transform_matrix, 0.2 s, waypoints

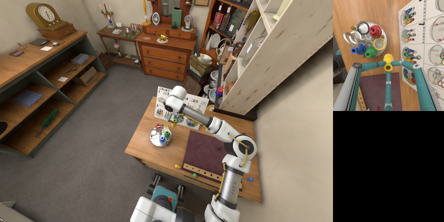R 583 110 988, 0 0 -100, 83 -56 0, 15, tips 0 -14 198, 12 7 198, -12 7 199. Base. Camera 196 21 1726, 51 20 -84, 37 -93 0
matrix: 0.564 0.826 -0.002 0.583 0.826 -0.564 -0.004 0.110 -0.004 0.001 -1.000 0.988; gripper: 0.015; thumb: 0.000 -0.014 0.198; index: 0.012 0.007 0.198; middle: -0.012 0.007 0.199
base: 0.000 0.000 0.000

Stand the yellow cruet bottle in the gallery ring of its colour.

matrix: 0.769 0.640 0.005 0.551 0.640 -0.769 -0.002 0.161 0.003 0.004 -1.000 0.985; gripper: 0.001; thumb: 0.000 0.005 0.192; index: -0.012 -0.006 0.188; middle: 0.013 -0.011 0.186
